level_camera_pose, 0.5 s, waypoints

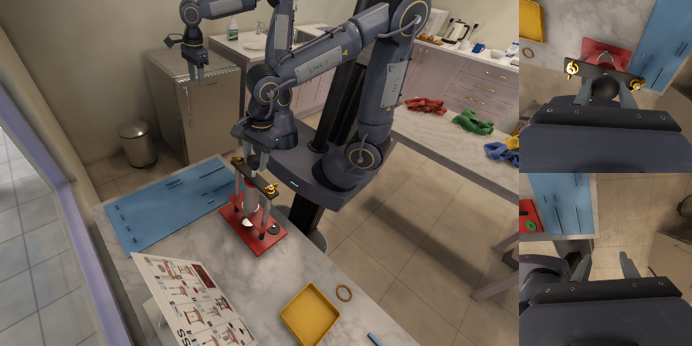R -208 398 901, 0 100 0, -68 0 73, 52. L 28 436 492, 0 100 0, -77 0 63, 46. Base. Camera 762, 7 70 72, 100 -9 0
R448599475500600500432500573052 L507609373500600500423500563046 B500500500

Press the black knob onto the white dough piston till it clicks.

L507603373500600500423500563040
